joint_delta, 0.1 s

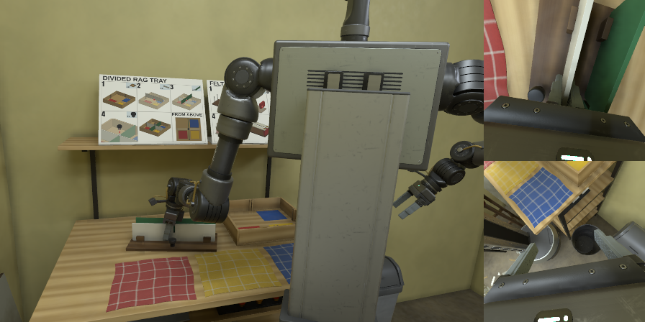R joints 53 60 -82 105 -45 9 38, 425 -256 207, 2 65 -76, 100 -3 0, 110. L joints -5 12 37 86 8 -84 62, 282 605 34, -7 23 -97, 96 29 0, 10. Torso joints 933. Base. Camera -790 65 614, 95 22 -22, 23 -97 4

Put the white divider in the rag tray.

L500500500502500498500490 B500500500
